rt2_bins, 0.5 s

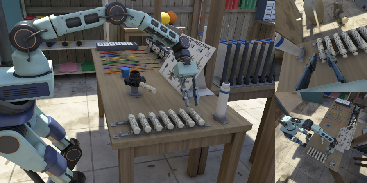R 686 -186 71, -5 -64 -77, -100 8 0, 34. Base. Camera 160 -967 534, 29 86 -42, 95 -31 2

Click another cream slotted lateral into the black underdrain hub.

0 125 106 103 126 128 128 192 128 128 128
